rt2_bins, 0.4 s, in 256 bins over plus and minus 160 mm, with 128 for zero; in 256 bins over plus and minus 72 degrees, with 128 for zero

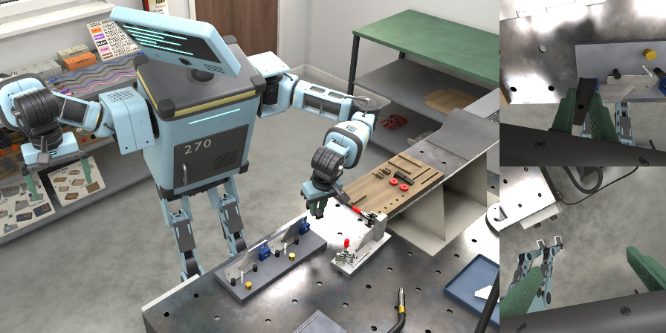R 337 -481 425, 0 0 -100, 0 -100 0, 110. L 442 186 137, -16 2 -99, -9 -100 -1, 19. Base. Camera 1329 -505 1125, -71 37 -59, 48 88 -2

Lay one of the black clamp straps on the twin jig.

0 128 128 128 128 128 128 0 143 60 120 128 130 151 255 128 128 128
